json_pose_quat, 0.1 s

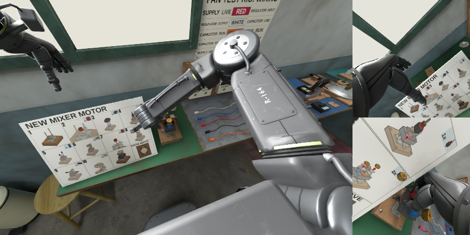R 502 -48 925, 0 -27 -96, 100 -3 0, 15, tips 13 20 104, 15 58 106, 6 37 62, -8 33 55, -18 33 50. L 500 182 1218, 0 0 -100, -100 0 0, 81, tips 13 10 103, 18 -89 104, 3 -90 105, -11 -90 102, -24 -88 86. Base. Camera 129 -18 1384, 63 -21 -75, -31 -95 1
{"right": {"position": [0.502, -0.048, 0.925], "rotation": [0.098, 0.709, 0.691, -0.098], "gripper": 0.015, "thumb": [0.013, 0.020, 0.104], "index": [0.015, 0.058, 0.106], "middle": [0.006, 0.037, 0.062], "ring": [-0.008, 0.033, 0.055], "little": [-0.018, 0.033, 0.050]}, "left": {"position": [0.500, 0.182, 1.218], "rotation": [0.002, 0.708, -0.707, 0.000], "gripper": 0.081, "thumb": [0.013, 0.010, 0.103], "index": [0.018, -0.089, 0.104], "middle": [0.003, -0.090, 0.105], "ring": [-0.011, -0.090, 0.102], "little": [-0.024, -0.088, 0.086]}, "base": [0.000, 0.000, 0.000]}

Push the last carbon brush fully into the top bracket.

{"right": {"position": [0.502, -0.057, 0.926], "rotation": [0.117, 0.709, 0.685, -0.117], "index": [0.012, 0.058, 0.105], "ring": [-0.008, 0.034, 0.055]}, "left": {"position": [0.500, 0.180, 1.218], "rotation": [0.001, 0.708, -0.707, -0.001]}}
